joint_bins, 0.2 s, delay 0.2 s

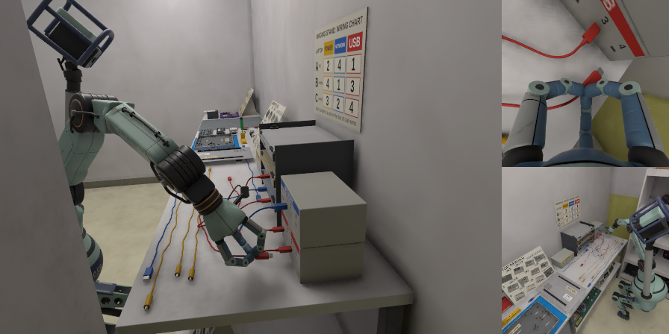R joints 43 30 72 39 46 13, 578 -404 56, 53 -5 -84, 20 -96 19, 1, tips 0 -10 133, 6 3 130, -7 5 133. Torso joints 48. Base. Camera 536 -974 448, 8 95 -31, 99 -10 -6

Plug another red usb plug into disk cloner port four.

127 136 119 135 129 114 0 128 128 128 128 128 128 128 128 128 128 128 128 128
